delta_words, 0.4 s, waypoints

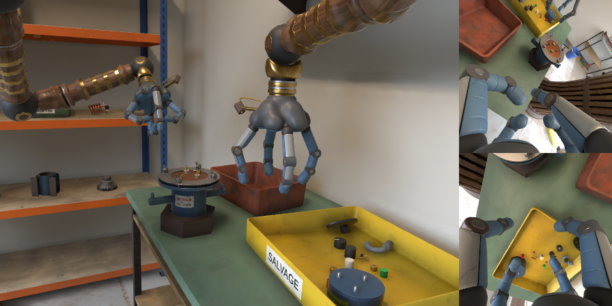R 113 223 772, 0 100 0, 99 0 14, 113, tips 0 -73 179, 64 0 179, 0 60 179, -63 0 179. L -214 182 1137, 35 65 -68, 29 -76 -58, 14, tips 0 0 178, 34 0 132, 0 -34 132, -34 0 132. Base. Camera 401, 1 22 98, 100 -4 0

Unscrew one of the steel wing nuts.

R left 54 up 25 away 37 cw 11 close 35t500519500i480500500m500481500r520500500 L right 0 close 1t500499500i500500500m500500500r500500500
